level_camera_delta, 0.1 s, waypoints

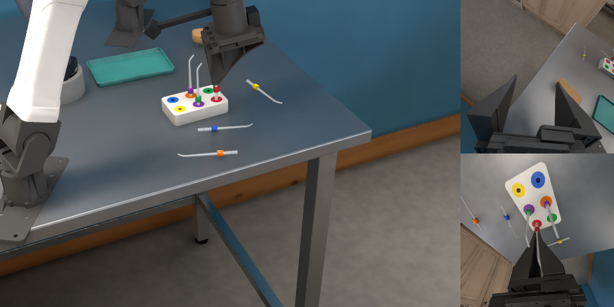R -27 576 1002, 15 99 4, -25 0 97, 4. L 20 521 1380, 62 60 -52, -61 -5 -79, 75. Camera 644, 0 60 80, 100 0 0

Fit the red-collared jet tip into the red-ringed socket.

R500508500500500500496
